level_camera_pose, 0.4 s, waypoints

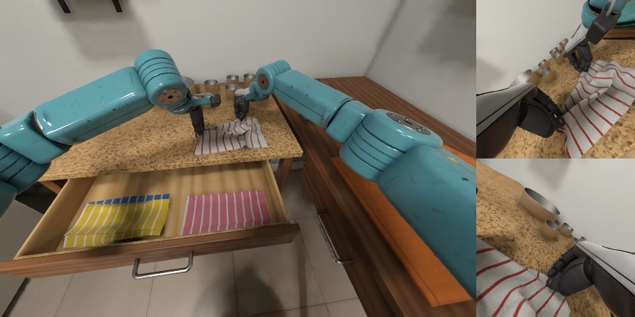R 8 346 538, -12 99 7, -41 -12 91, 3, tips 15 39 124, 21 57 126, 4 58 125. L -114 309 404, 8 100 2, 13 1 -99, 0, tips 17 -43 122, 20 -57 125, 3 -54 123. Base. Head 0 47. Camera 1142, 0 73 68, 100 0 0
R502586385488599507459488591003t500500500i500500500m500500500 L472577351508600502513501401000t500500500i500500500m500500500 B500500500 E500500

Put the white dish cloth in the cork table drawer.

R503587387488599508459488591004t497499499 L471579353t502475487i500521490m501507497 E500501
